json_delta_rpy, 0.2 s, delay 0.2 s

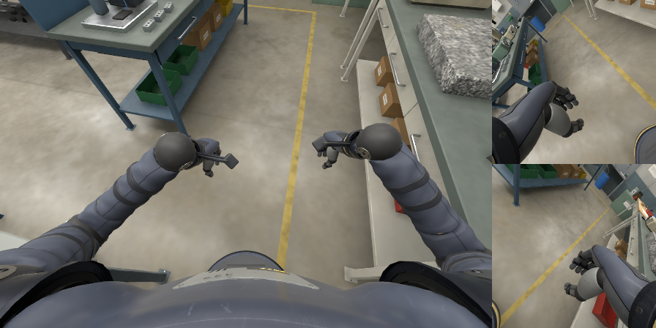R 439 -241 943, -7 0 -100, 100 0 -7, 30, tips 15 25 124, 21 69 125, 3 69 125, -12 70 122, -27 72 109. L 411 99 942, -7 2 -100, -98 20 8, 30, tips 15 -24 124, 21 -69 126, 4 -70 126, -12 -69 121, -28 -72 109. Base. Head 0 59. Camera 119 -2 1440, 52 0 -85, 0 -100 0

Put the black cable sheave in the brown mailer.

{"left": {"grip": 0.32}, "base": {"forward": 66.0, "left": 3.4, "turn_left": 6.4}}
